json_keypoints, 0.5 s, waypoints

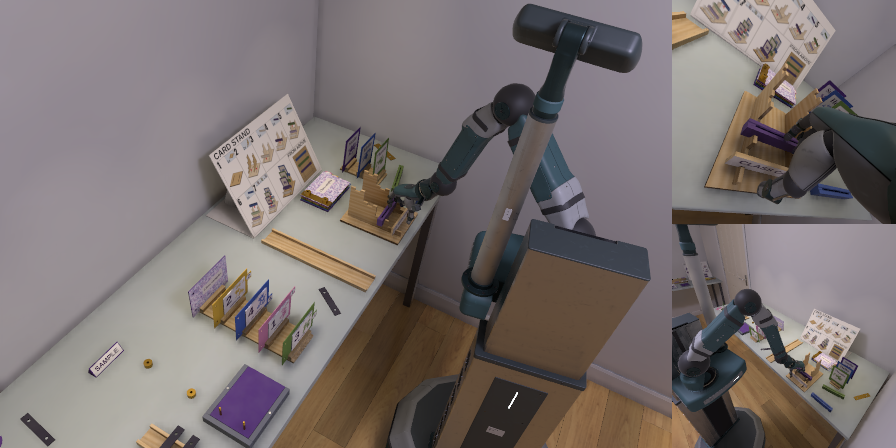R 323 434 73, 2 4 -100, 54 84 5, 49, tips 15 3 124, 14 92 125, 6 43 74. Base. Camera -1028 293 1279, 70 18 -69, 31 -95 7
{"arm": {"points": [319.6, 428.7, 192.6, 303.7, 404.5, 71.1, 341.5, 462.6, 74.3], "thumb": [15.4, 3.4, 123.9], "index": [14.5, 92.4, 124.9], "middle": [6.3, 43.3, 74.0]}, "base": [0.0, 0.0, 0.000]}

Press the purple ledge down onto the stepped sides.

{"arm": {"points": [324.5, 435.5, 200.0, 305.9, 407.1, 80.1, 342.2, 463.4, 79.8], "thumb": [15.5, 3.3, 123.9], "index": [16.6, 86.7, 126.9], "middle": [6.3, 43.3, 74.1]}}
